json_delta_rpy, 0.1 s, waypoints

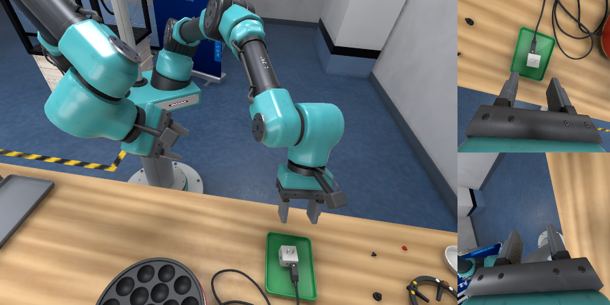R 661 -57 224, 0 71 -71, 60 -57 -56, 45. L 890 114 140, 35 -21 -91, -51 -86 0, 52. Camera 1034 -163 565, -60 39 -69, 50 86 5

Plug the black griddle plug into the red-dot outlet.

{"done": true}
